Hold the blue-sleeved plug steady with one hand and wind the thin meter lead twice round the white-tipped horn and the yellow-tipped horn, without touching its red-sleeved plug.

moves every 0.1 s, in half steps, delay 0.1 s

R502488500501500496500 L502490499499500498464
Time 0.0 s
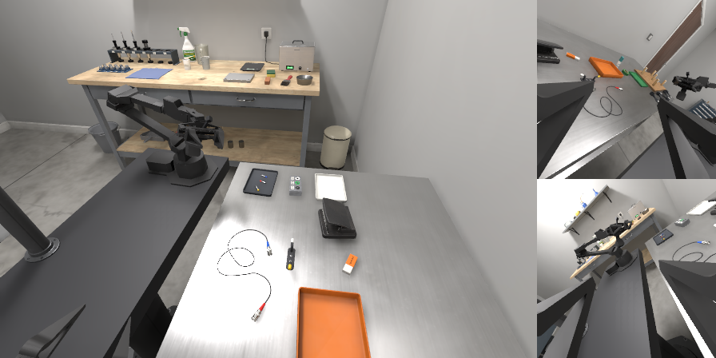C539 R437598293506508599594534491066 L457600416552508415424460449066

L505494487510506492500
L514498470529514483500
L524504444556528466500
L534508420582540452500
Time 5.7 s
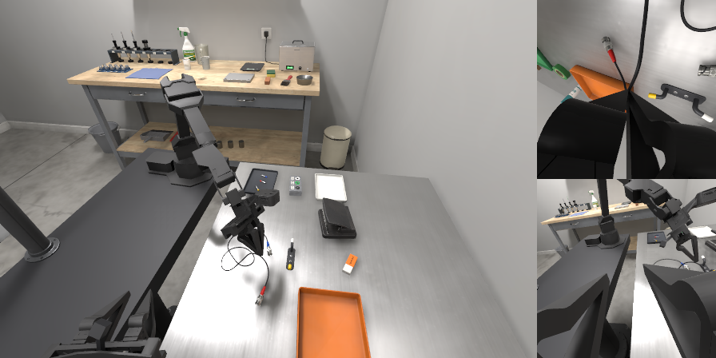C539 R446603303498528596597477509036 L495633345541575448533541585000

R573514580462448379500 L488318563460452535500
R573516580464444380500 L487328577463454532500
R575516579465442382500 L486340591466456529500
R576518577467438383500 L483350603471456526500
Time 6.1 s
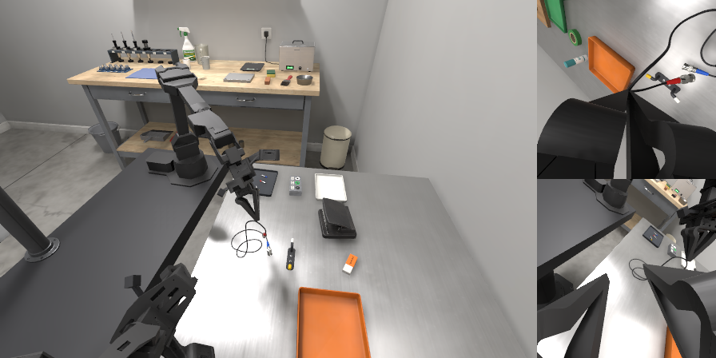C539 R456607314496548588563433539036 L493613353539574445503559581000

R574520574467436383500 L477360608473454524500
R574522576469434383500 L472364611474454522500
R573524578469432385500 L471372608476456521500
R575526580468432387500 L477388599479462517500
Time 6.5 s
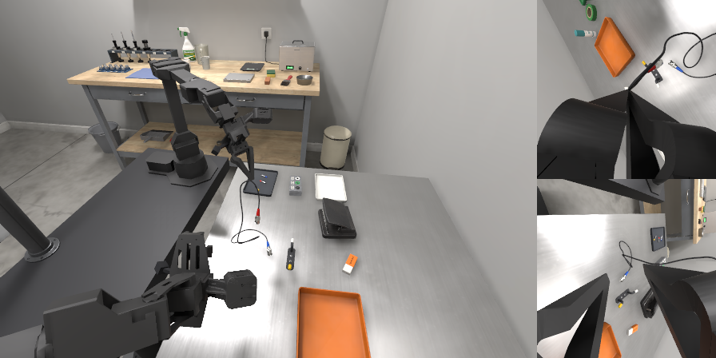C539 R467613325502564577496423564036 L490594368541573445473567569000

R577528581468432387500 L484408582482468514500
R576530583468430387500 L490432555
R576536583470430389500 L495450530489488501500
R580546586470434396500
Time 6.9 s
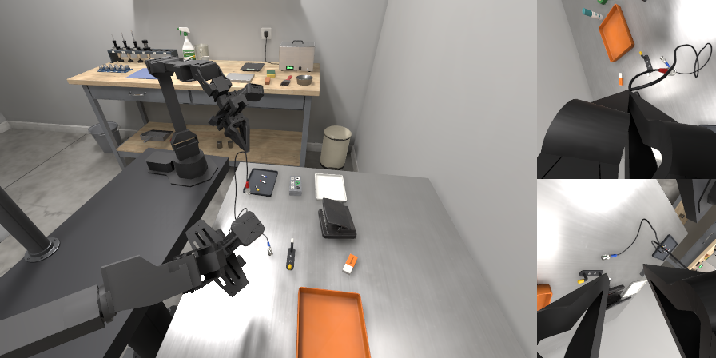C539 R478622337515572568432458560036 L487583381543574448454568557000

R583556589474440405500
R580560586479452420500
R571558578485462436500
R558542564490472450500
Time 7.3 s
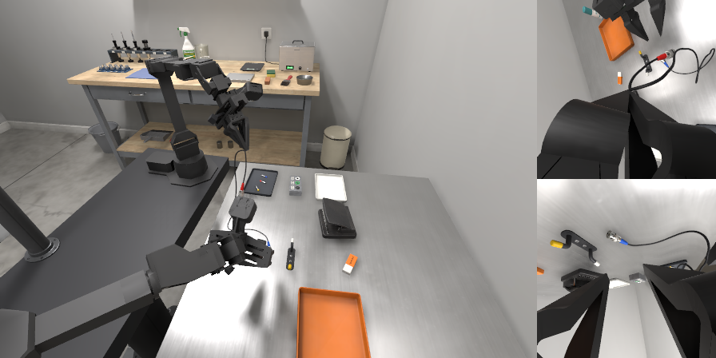C539 R492636351530571564405514529036 L486582382543574448452567556000

R545522550493480461500
R529498534498488475500
hold
hold
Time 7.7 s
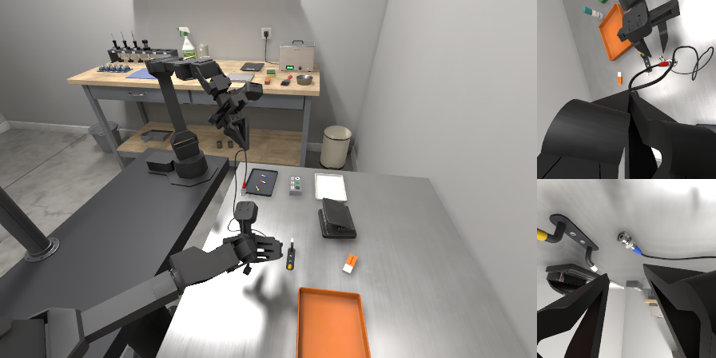C539 R498645357535569564407531518036 L486582382543574448452567556000

R505468512
hold
R503468511504498493500
hold
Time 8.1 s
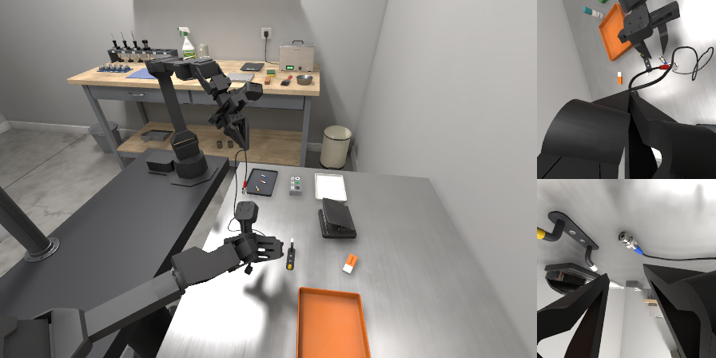C539 R498645358535568564407531518036 L486582382543574448452567556000

hold
hold
hold
R503476511502494492497
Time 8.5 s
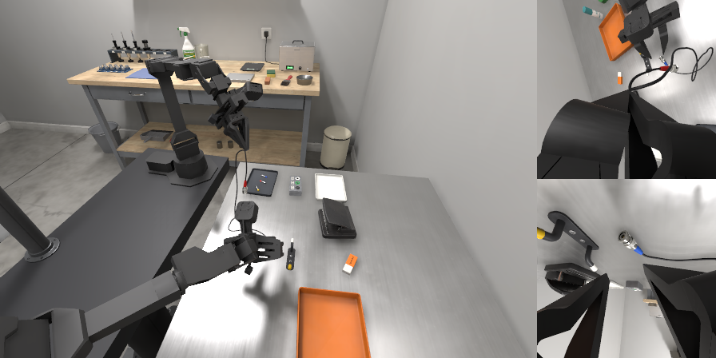C539 R498646358535568564407532517036 L486582382543574448452568556000

R503496511500486494500
R503516513499480496500
R506532510499478496500
R509530504499484496500
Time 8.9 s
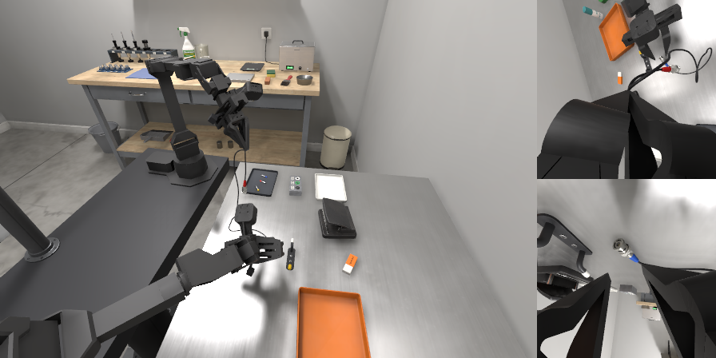C539 R498649359532569565406533511033 L486582382543574448452568556000

R513520499
R513504499503496495500
R512500501
hold
